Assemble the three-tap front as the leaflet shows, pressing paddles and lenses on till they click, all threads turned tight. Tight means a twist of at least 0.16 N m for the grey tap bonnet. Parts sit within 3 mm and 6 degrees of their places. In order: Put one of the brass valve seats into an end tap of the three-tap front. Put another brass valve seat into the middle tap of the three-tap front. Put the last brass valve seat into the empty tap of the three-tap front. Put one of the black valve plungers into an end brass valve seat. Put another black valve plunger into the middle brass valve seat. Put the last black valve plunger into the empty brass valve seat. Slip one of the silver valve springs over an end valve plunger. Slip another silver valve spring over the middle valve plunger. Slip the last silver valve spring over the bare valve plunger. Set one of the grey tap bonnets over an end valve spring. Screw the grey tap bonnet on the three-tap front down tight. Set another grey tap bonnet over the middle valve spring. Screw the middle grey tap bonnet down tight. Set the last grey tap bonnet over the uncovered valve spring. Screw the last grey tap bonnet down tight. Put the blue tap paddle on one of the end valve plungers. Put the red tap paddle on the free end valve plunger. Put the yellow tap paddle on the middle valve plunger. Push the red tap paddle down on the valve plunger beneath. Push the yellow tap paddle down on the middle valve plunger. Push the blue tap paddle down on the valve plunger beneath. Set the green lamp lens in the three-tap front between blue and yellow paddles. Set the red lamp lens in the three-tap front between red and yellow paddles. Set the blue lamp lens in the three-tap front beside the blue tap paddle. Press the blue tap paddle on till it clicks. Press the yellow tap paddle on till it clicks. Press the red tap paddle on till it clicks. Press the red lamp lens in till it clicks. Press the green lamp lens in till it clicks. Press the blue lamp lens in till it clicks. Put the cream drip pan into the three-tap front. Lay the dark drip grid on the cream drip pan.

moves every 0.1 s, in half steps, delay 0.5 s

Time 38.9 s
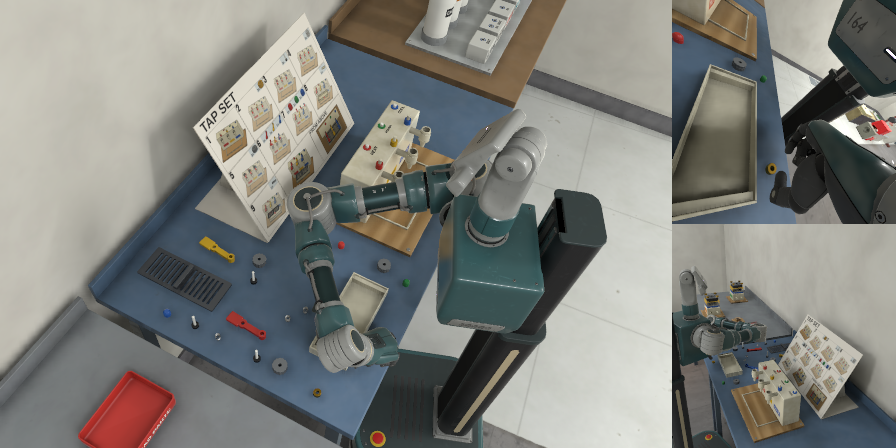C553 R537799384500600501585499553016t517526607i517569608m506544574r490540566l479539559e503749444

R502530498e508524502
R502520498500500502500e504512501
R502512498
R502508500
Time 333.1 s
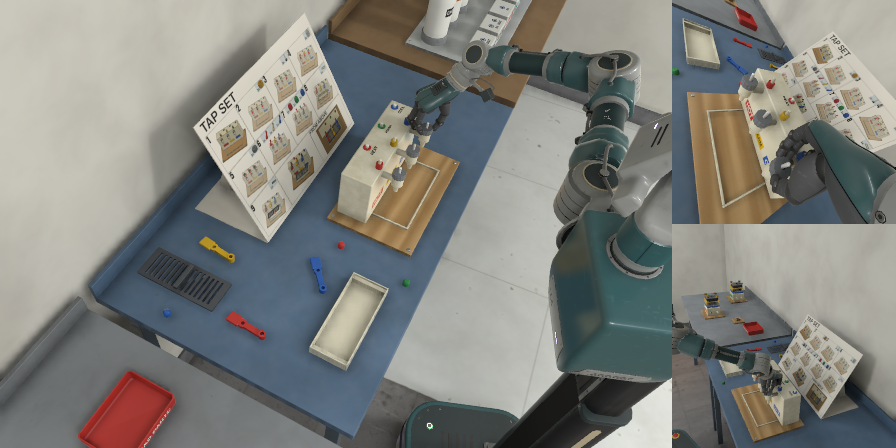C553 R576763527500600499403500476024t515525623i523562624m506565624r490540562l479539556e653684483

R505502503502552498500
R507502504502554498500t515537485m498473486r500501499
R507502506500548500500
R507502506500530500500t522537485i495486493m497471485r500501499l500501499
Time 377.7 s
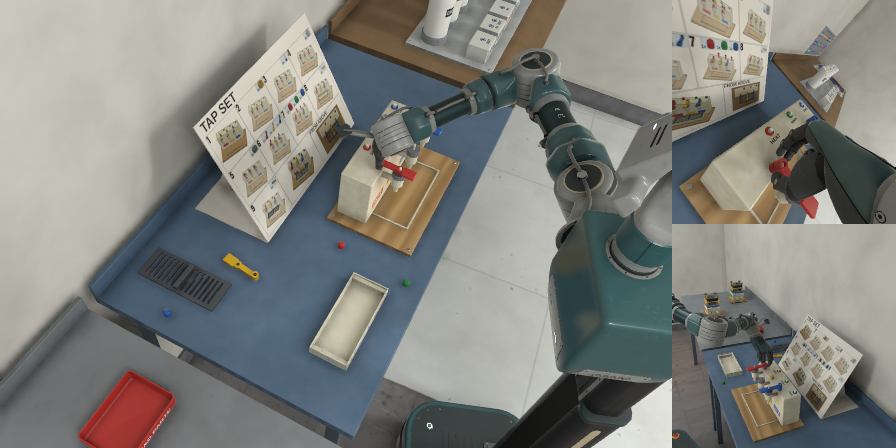C553 R543758494501600503516496599023t515528624i523566625m506566625r490540565l478539559e616691490

B524469565
B525469567
B523471563
B520475554
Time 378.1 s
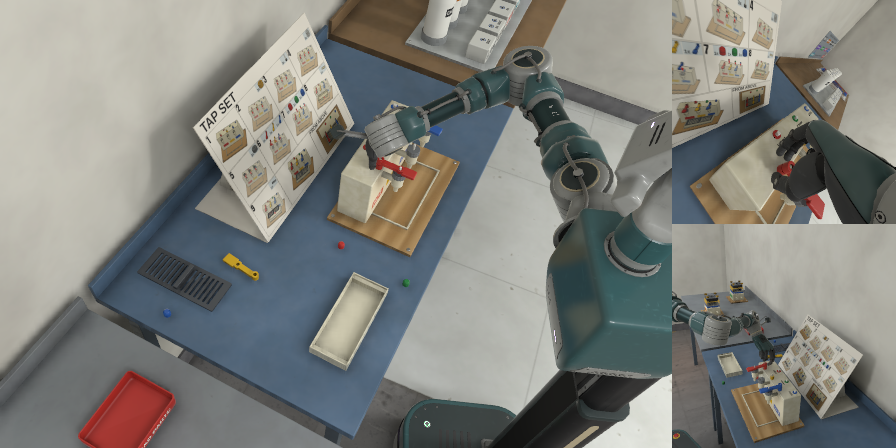C553 R533758492500600504509496600023t515528624i523566625m506567625r490540566l478539560e605690493

B515482540
B508490523
hold
hold
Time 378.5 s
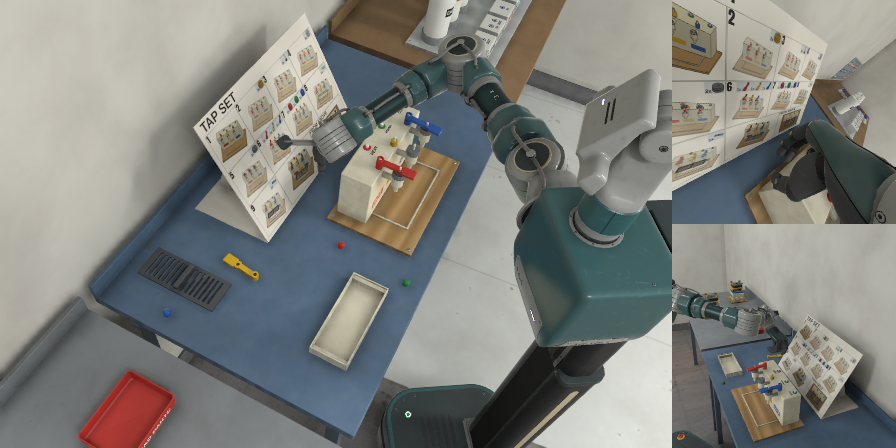C553 R503759487500600503492497600023t515528624i523566625m506566625r490540566l478539560e579691499

hold
hold
hold
hold
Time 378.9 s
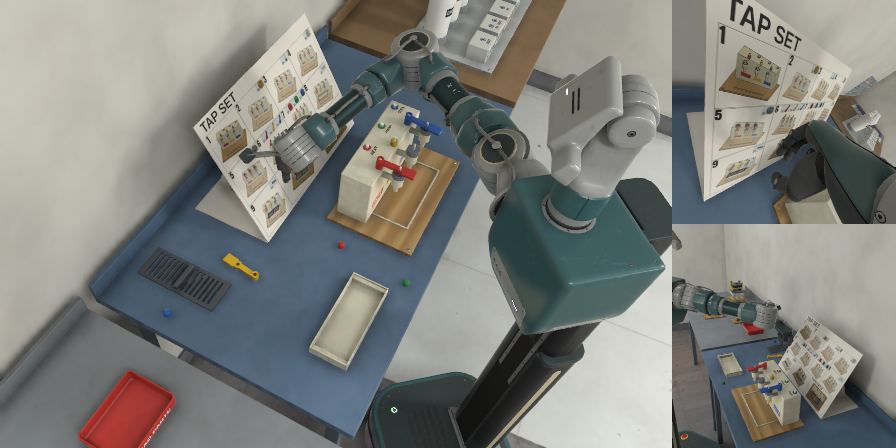C553 R486759481500600504482496598023t515528624i523566625m506566625r490540566l478539560e556690501

hold
hold
hold
hold
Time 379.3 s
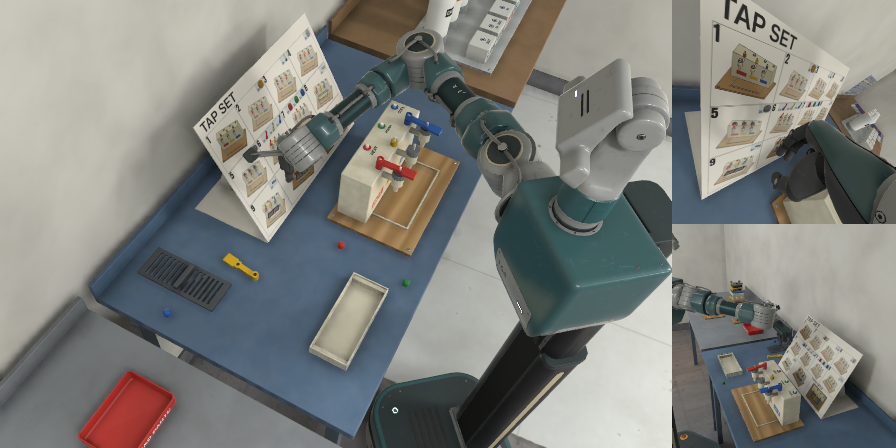C553 R487758481500600504482496598023t515528624i523566625m506566625r490540566l478539560e557691501

R498504489500494500500t500496500i501503500m500503500
R495512478500486500500
R493518470500474500500
R491520467500460500500i500501500
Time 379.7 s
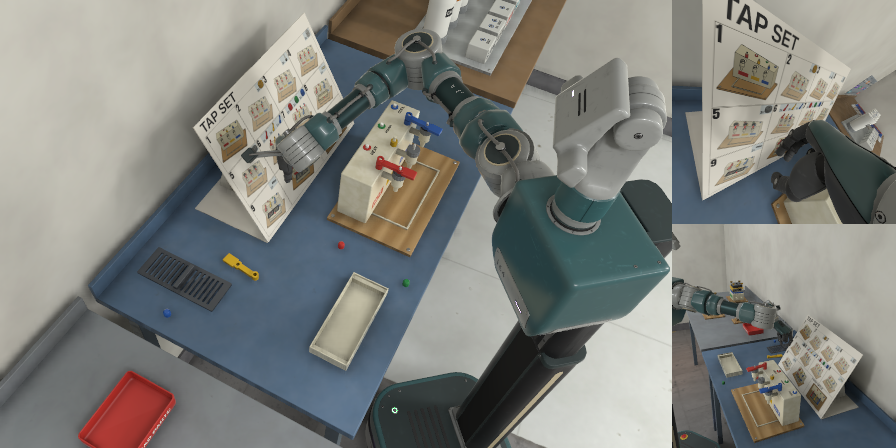C553 R487758481500600504482496598023t515528624i523566625m506566625r490540566l478539560e557690501

R491522465500448500500
R490522463498442502500
R490522463498440502500
R490522463498440500500
R490522465498440500500
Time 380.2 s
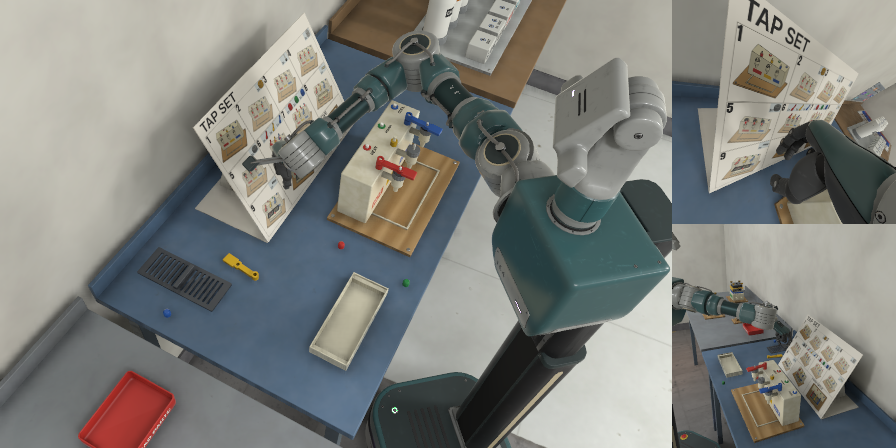C553 R486761477500600504472496596030t515524624i524569625m506569625r490540566l478539560e556692501

R490520465498440502500
R491520465500440502500
R491520467500440500500
R491520467498440500500
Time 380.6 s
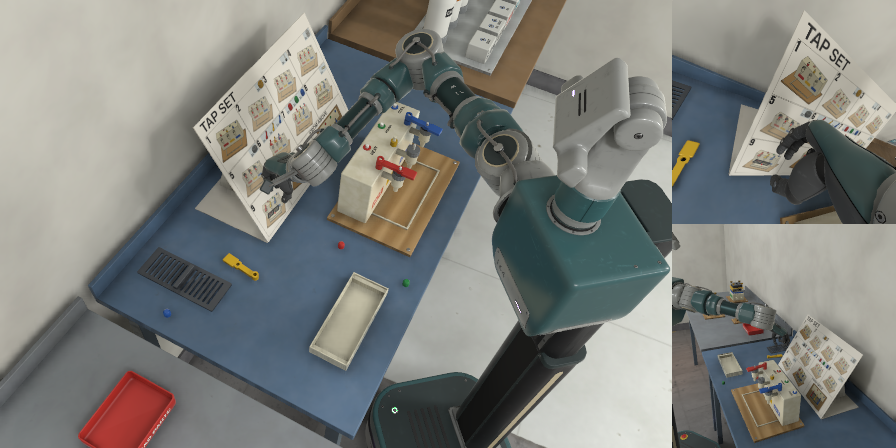C553 R483766469498600503432497573030t515524624i524569625m506569625r490540566l478539560e559691502

R491520469498440500500
R491520467498438500500
R489518467498438500500
R489518467500440500500
